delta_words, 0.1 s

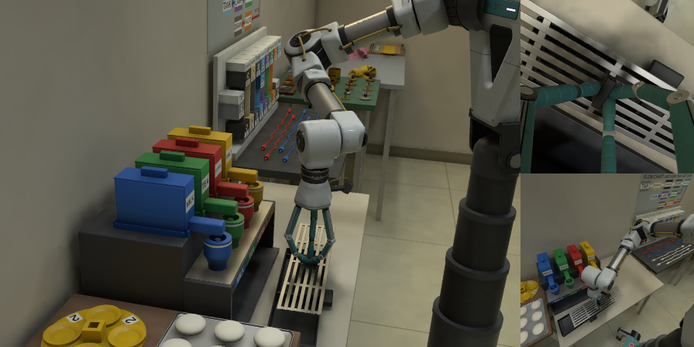R 133 673 1164, 2 100 6, -18 6 -98, 7, tips 0 -15 198, 5 6 197, -5 6 196. Base. Camera 742, 1 37 93, 100 -3 0

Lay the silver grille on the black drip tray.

R left 20 down 4 near 56 tipaway 1 ccw 1 close 7t500512496i492493496m507494497 B500500500
